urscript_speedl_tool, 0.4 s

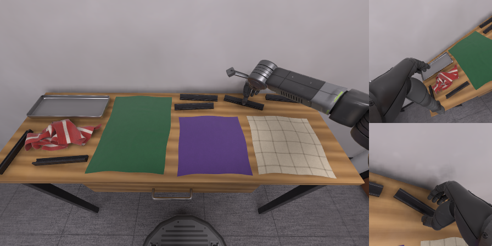R 273 516 543, 0 100 0, 36 0 93, 44, tips 15 18 124, 21 76 125, 4 76 125, -12 77 122, -27 79 109. L -427 196 216, 0 100 0, 0 0 -100, 96, tips 15 12 123, 21 -106 124, 4 -106 125, -13 -107 122, -28 -104 102. Base. Head 0 50. Camera 1377, 0 79 61, 100 0 0

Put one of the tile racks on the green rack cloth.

speedl(in_tool([-0.002, -0.003, 0.000, 0.00, 0.00, 0.00]), a=5) # right
rq_move(139) # right
set_thumb([0.000, 0.000, 0.000]) # right
set_index([0.000, 0.000, 0.000]) # right
set_middle([0.000, 0.000, 0.000]) # right
set_ring([0.000, 0.000, 0.000]) # right
set_little([0.000, 0.000, 0.000]) # right
speedl(in_tool([0.000, 0.000, 0.000, 0.00, 0.00, 0.00]), a=5) # left
rq_move(0) # left
set_thumb([0.000, 0.000, 0.000]) # left
set_index([0.000, 0.000, 0.000]) # left
set_middle([0.000, 0.000, 0.000]) # left
set_ring([0.000, 0.000, 0.000]) # left
set_little([0.000, 0.000, 0.000]) # left
set_base([0.000, 0.000, 0.000])
set_head([0.00, 0.00])
